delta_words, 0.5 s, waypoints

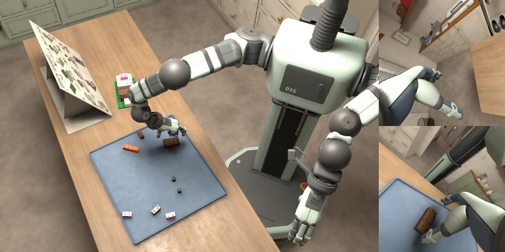R -68 1212 815, 1 100 0, 99 -1 16, 81, tips 13 -8 104, 20 87 105, 6 87 105, -9 34 55. L 269 890 344, 0 100 0, 41 0 91, 81, tips 13 10 103, 18 -89 104, 3 -89 105, -11 -90 102. Base. Camera 1280, 0 82 58, 100 0 0

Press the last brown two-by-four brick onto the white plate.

R right 4 down 12 near 6 ccw 3t500500500i500500500m500500500r500500500 L left 1 away 1 B500500500
